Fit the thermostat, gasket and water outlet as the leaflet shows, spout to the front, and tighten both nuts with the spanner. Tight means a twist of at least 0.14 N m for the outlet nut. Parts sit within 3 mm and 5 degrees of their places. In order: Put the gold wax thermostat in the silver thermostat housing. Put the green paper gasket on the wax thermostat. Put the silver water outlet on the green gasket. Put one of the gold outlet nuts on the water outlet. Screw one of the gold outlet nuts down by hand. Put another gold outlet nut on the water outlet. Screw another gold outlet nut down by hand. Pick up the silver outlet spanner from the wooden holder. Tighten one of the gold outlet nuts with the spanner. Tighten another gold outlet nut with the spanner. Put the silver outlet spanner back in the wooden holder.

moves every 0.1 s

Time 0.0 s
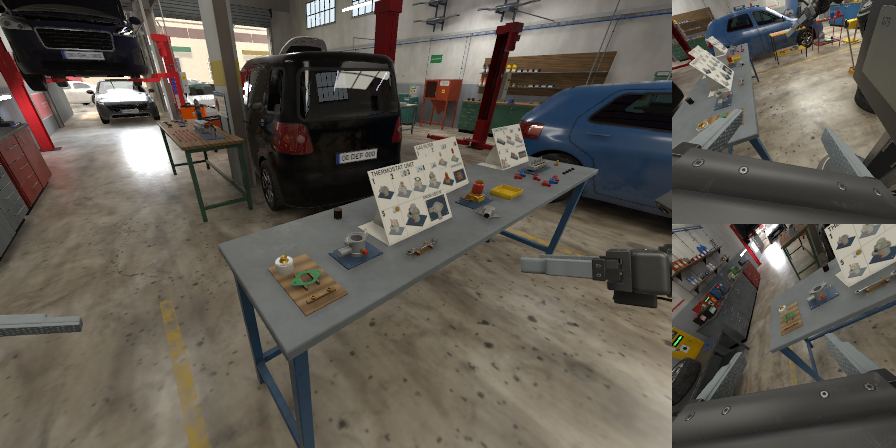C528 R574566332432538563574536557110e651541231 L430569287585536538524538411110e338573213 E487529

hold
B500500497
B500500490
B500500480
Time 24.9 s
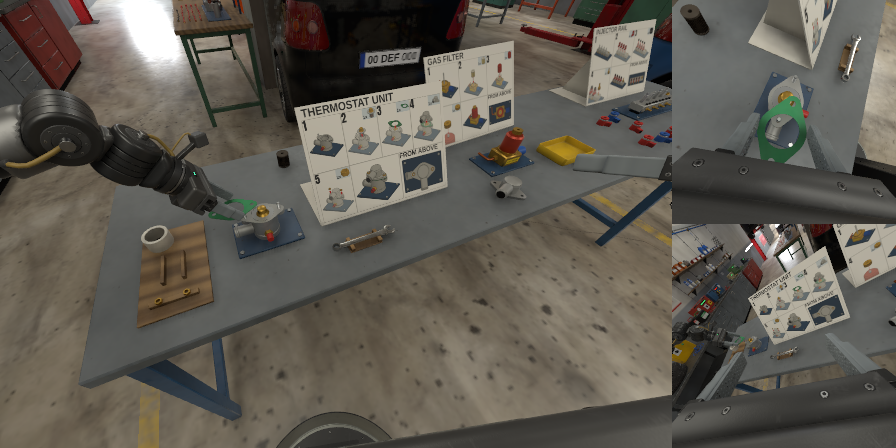C548 R586557325440538570580536548110e650532216 L441608356548582531554500416066e364550291 E493548

L517503510
L523504514
L523505515
L521506514
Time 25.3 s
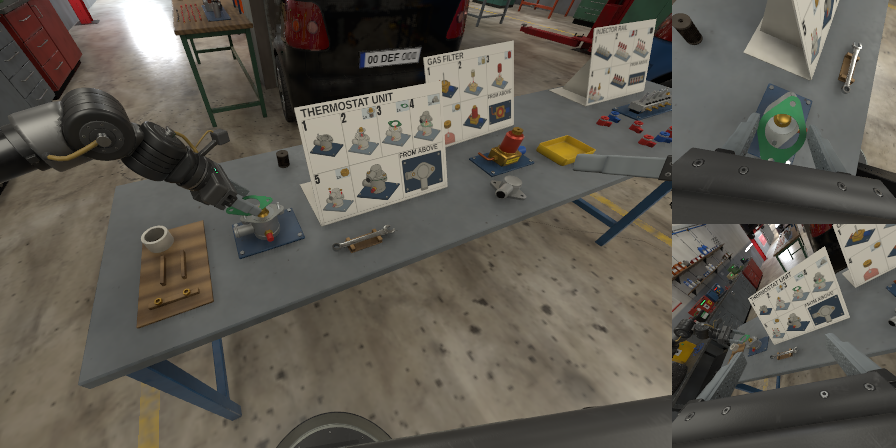C548 R586557325440538570580536548110e650532216 L450610362548582531554500416066e371551297 E493548

L518507511
L511507507
L504508503
L500508500
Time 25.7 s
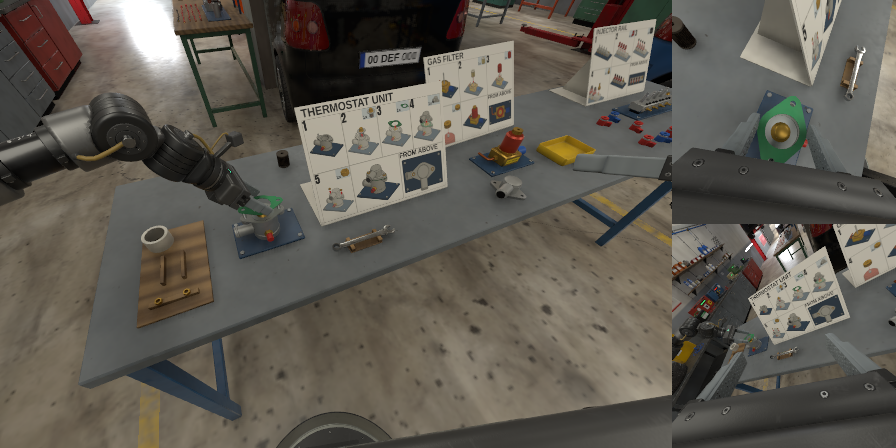C548 R586557325440538570580536548110e650532216 L454612364548582531554500416066e376553301 E493548

L500508499
L500508500
L500508500
L500509500
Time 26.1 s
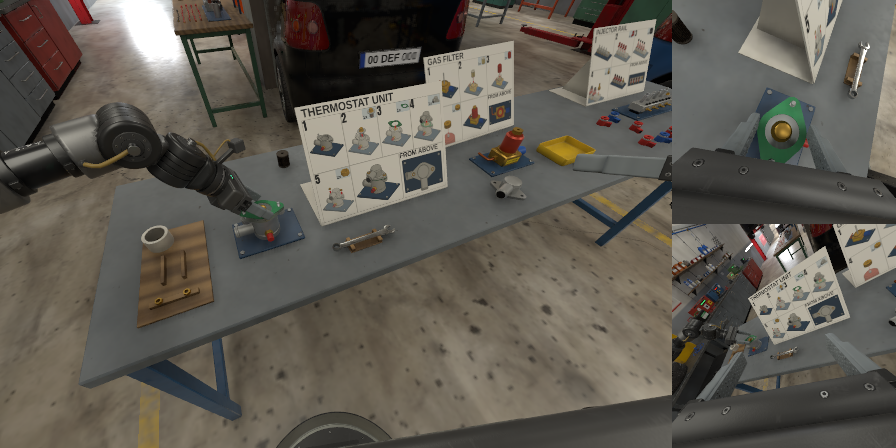C548 R586557325440538570580536548110e650532216 L454616364548582531554500416066e376555301 E493548

L500509500
L500506500
hold
hold
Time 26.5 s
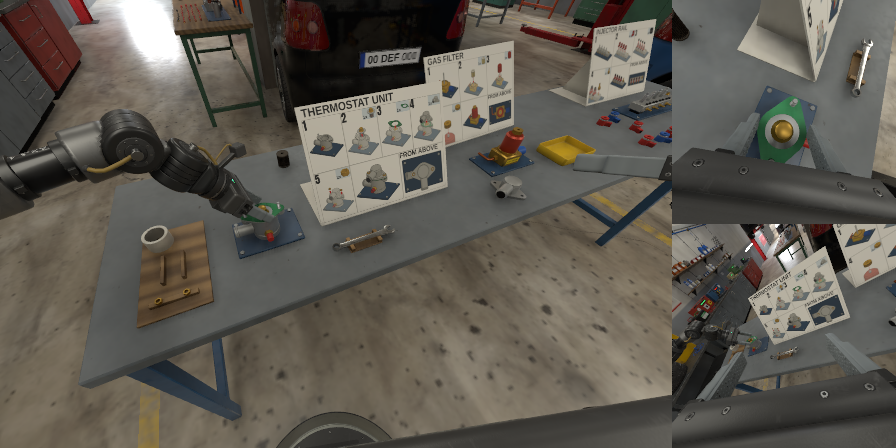C548 R586557325440538570580536548110e650532216 L454618364548582531554500416066e376557301 E493548

R506508510498503498468 L500500500500499500512
R512517522496506497500
R518526534494509495500 L500500500500500500500
R522531541493512494500 L500498501
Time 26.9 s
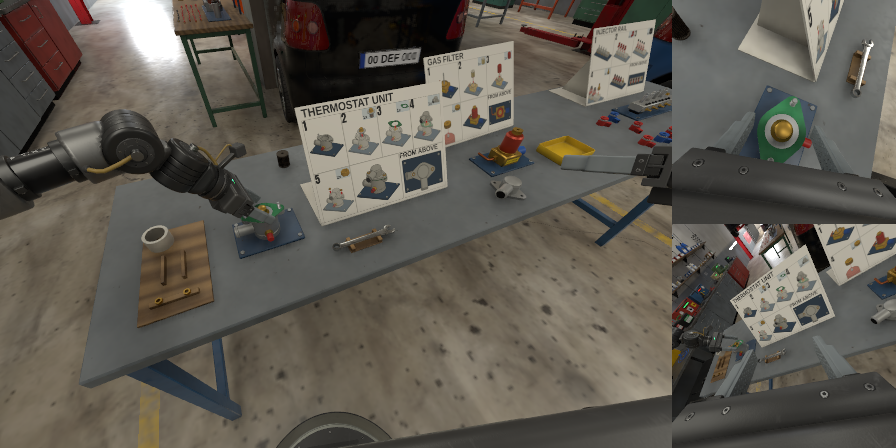C548 R591565335449545573585535539078e652533224 L454618364548582531554500416078e376557301 E493548

R524533544492513494500 L500487501
R524534544492514494500 L499477498499499500500
R524534543492514493500 L493476491497491501500
R525534543491514493500 L485483483495483502500
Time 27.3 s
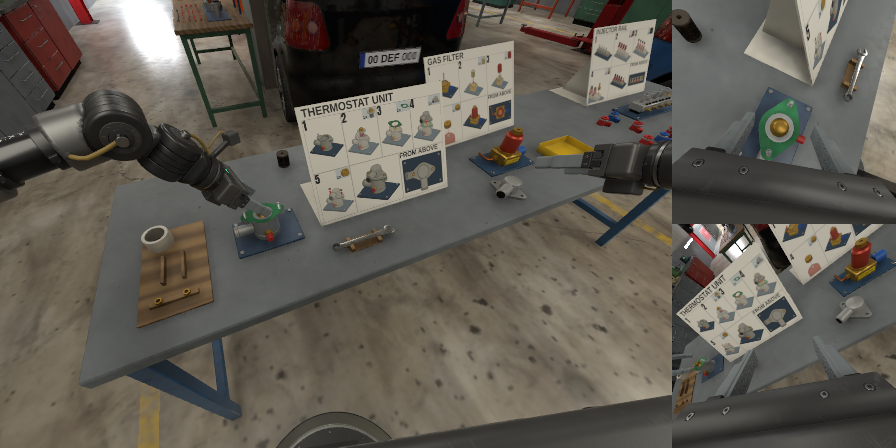C548 R600577351464556575593531521078e655541244 L453611363546583532558499419078e375552301 E493548

R525533544491514493500 L480492477493477502500
R525534544492514493500e490547558 L477497475492474502500
R525534544492514493500e484541556 L476501473492473502500
R525534544492514493500e478534556 L475503471491473503500
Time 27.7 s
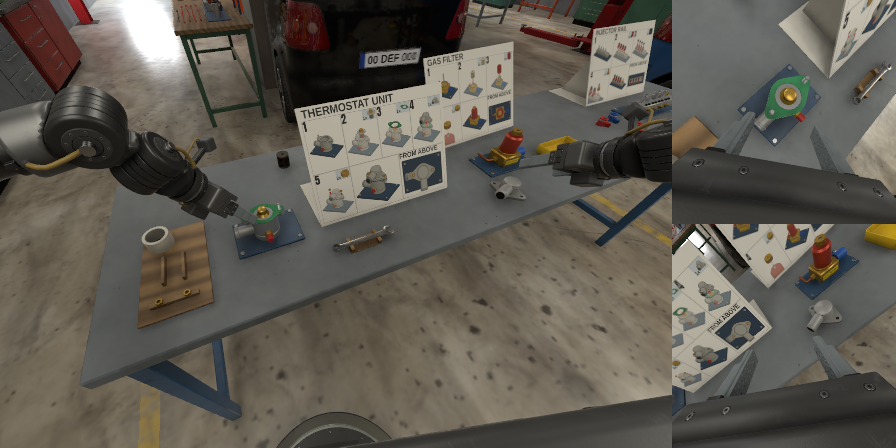C548 R612593371486568572597523497078e651560267 L443610352530588538585493448078e370549297 E493548

R524534542492513492500e476528553 L475504470491473503500e495479495
R524534542491514492500 L473504468491473503500e497470493
R524533542492514493500 L473503467491473503500e499466493
R524532542492514493500 L473503466491473503500e500466493
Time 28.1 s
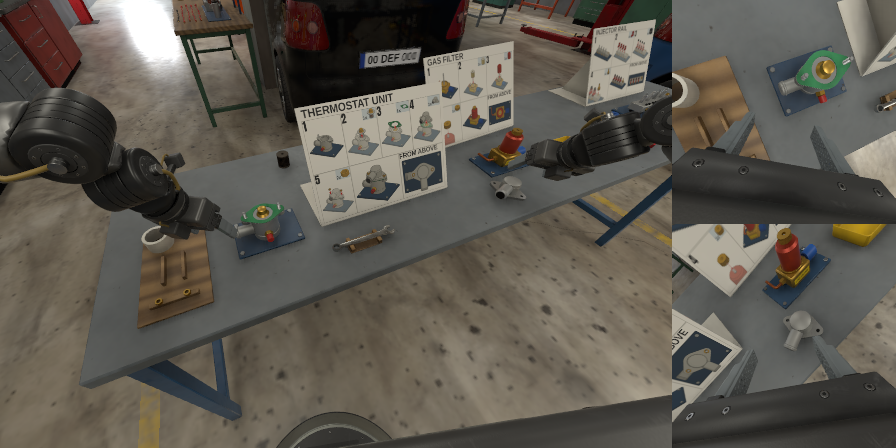C548 R622607388505577564597512477078e641569288 L432611339512593535599493485078e368538294 E493548

R524530540492513493500 L473504466491473503500e504466494
R522528537493512493500 L473504466491473503500e504467493
R517522530495510494500 L475504467491474503500e506469494
R513515521497507495500 L477503469492477502500e507471493
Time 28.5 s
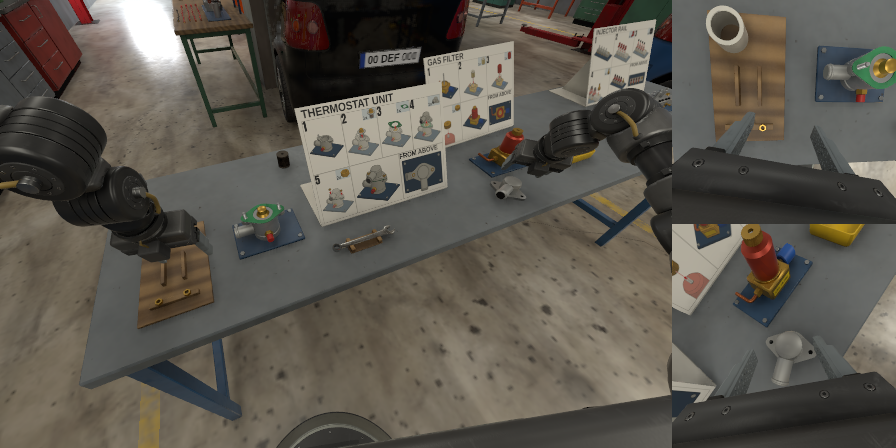C548 R630618402520582554593502462078e628571304 L422613325497597526597497523078e370526290 E493548

R507507510498504497500 L482502475493481502500e504480495
R503501503 L487501482495486502500
L493501490497493501500
hold
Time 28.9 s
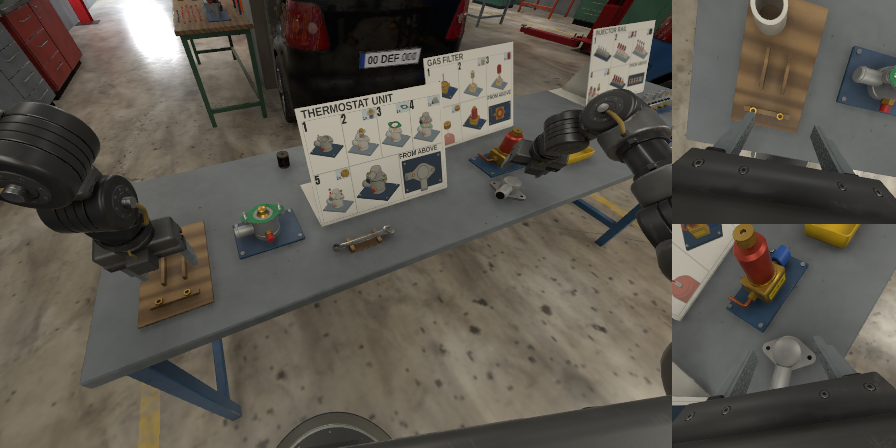C548 R631619404523582552592500460078e625571307 L417613319492598520592500539078e370521289 E493548

hold
hold
hold
R500510502500500500496
R500521503
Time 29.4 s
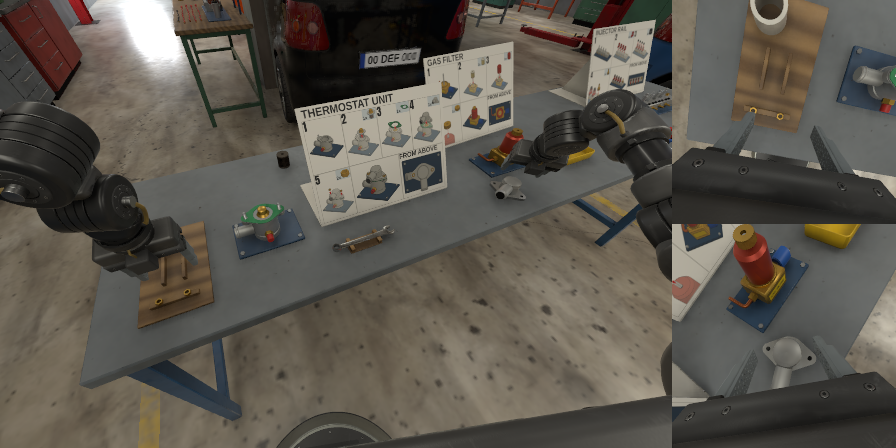C548 R631620404523582552592500460078e625572307 L417613319492598519592500538078e370521289 E493548

R500526503
R501523502
R500520500
R500517499
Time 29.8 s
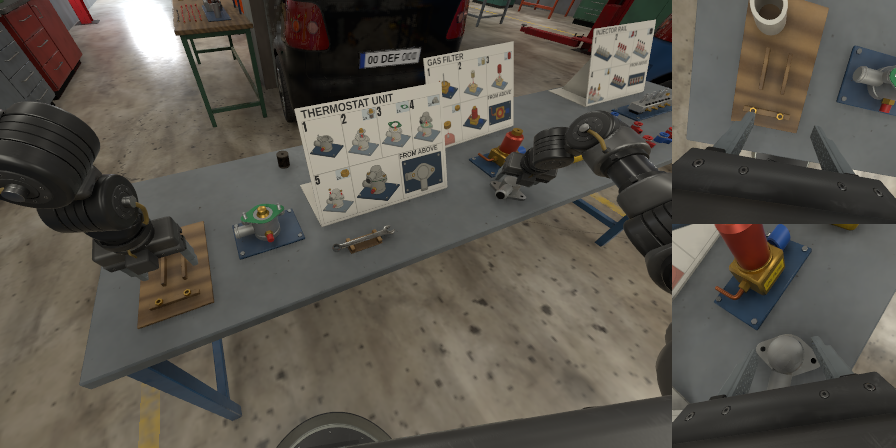C548 R631630405523582552592500460074e624576307 L417613319492598519592500538078e370521289 E493548

R500510499501500500500
hold
hold
R500499500
hold
